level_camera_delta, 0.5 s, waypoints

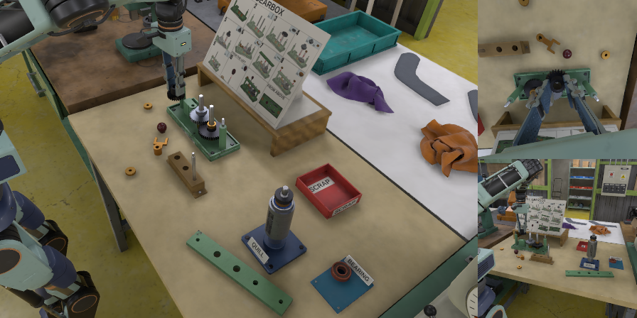R -154 641 928, -1 100 0, -72 -1 70, 27. Base. Camera 826, 3 71 70, 100 -5 0

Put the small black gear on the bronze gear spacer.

R601493473500500499491 B500500500
